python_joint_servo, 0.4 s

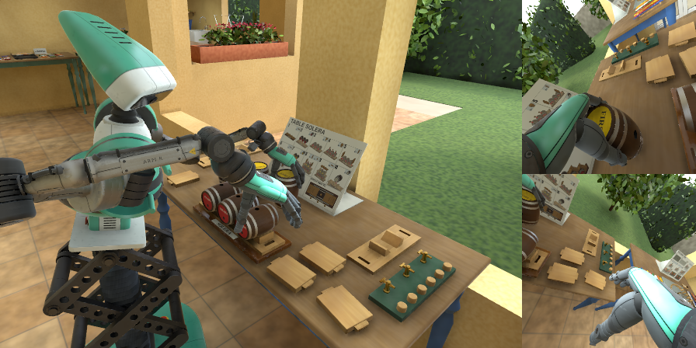R joints 73 137 -45 136 117 -57 9, 323 -403 306, 0 0 -100, 100 0 0, 96, tips 15 -12 123, 21 106 124, 4 106 125, -13 107 122, -28 104 102. L joints 56 26 -41 101 45 -75 10, 573 36 138, 7 -6 -100, -78 61 -10, 89, tips 15 6 124, 21 -99 126, 4 -97 125, -13 -94 122, -27 -93 108. Torso joints 204. Base. Camera 104 -953 712, 31 84 -44, 94 -34 2
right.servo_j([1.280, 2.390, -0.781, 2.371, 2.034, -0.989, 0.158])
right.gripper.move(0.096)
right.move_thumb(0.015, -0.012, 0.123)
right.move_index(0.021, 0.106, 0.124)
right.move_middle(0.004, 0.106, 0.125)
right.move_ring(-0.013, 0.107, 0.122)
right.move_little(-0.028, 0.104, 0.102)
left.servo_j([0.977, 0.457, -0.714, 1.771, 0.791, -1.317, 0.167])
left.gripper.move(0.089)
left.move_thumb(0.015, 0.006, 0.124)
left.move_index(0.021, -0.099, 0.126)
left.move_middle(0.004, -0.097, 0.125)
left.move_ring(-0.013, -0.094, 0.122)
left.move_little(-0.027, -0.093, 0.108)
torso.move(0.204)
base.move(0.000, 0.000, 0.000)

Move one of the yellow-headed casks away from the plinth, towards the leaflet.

right.servo_j([1.281, 2.391, -0.783, 2.371, 2.035, -0.989, 0.157])
left.servo_j([1.137, 0.321, -0.722, 1.644, 0.748, -1.475, 0.334])
left.gripper.move(0.073)
left.move_thumb(0.016, -0.044, 0.122)
left.move_index(0.020, -0.082, 0.128)
left.move_middle(0.005, -0.079, 0.124)
left.move_ring(-0.012, -0.089, 0.123)
left.move_little(-0.027, -0.094, 0.108)
base.move(0.000, 0.000, -0.001)
